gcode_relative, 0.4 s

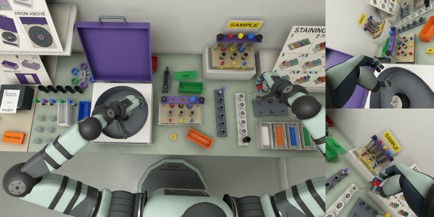R 529 -288 258, 0 1 -100, 100 2 0, 10, tips 12 25 105, 20 47 106, 5 48 106, -8 35 50. L 427 201 213, -1 -1 -100, -78 63 0, 36, tips 12 -15 104, 20 -63 106, 5 -64 106, -8 -34 55. Base. Camera 228 81 1036, 25 1 -97, 4 -100 0

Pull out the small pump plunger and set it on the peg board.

T1 G91 G1 X8.5 Y-93.9 Z-30.6 A0.0 B0.0 C0.0 S0.0
T1 M100 (thumb) -0.1 1.3 -1.1
T1 M100 (middle) 0.2 -0.3 -0.9
T1 M100 (ring) 0.0 1.0 -0.8
T2 G91 G1 X0.0 Y-0.4 Z0.1 A0.0 B0.0 C0.0 S35.7
